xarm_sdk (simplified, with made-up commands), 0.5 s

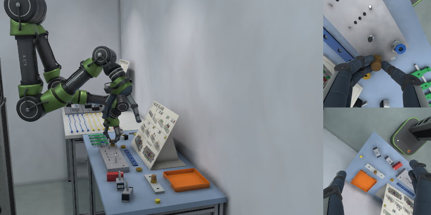R 401 -361 1147, 0 0 -100, -70 71 0, 126, tips 0 -75 146, 12 74 147, -12 74 147. L 455 257 862, 0 1 -100, -74 67 1, 13, tips 0 15 146, 12 -14 146, -12 -14 147. Base. Camera 172 -1632 1453, 28 94 -21, 96 -29 0
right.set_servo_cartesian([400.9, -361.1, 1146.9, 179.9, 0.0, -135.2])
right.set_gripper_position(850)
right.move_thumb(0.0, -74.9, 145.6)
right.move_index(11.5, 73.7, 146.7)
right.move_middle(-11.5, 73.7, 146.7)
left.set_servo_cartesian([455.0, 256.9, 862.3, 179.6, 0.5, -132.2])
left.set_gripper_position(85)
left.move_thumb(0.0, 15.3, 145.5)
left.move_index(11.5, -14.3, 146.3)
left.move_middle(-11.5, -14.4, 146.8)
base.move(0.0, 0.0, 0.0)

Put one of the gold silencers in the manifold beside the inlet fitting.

right.set_servo_cartesian([400.6, -361.1, 1147.1, 180.0, 0.1, -135.2])
right.move_thumb(0.0, -74.8, 145.6)
right.move_index(11.5, 73.6, 146.8)
right.move_middle(-11.5, 73.6, 146.8)
left.set_servo_cartesian([455.1, 257.1, 860.7, 179.7, 0.3, -168.7])
left.set_gripper_position(0)
left.move_thumb(0.0, 3.2, 141.2)
left.move_index(11.5, -5.4, 143.1)
left.move_middle(-11.5, -2.6, 142.0)
base.move(0.0, 0.1, 0.0)
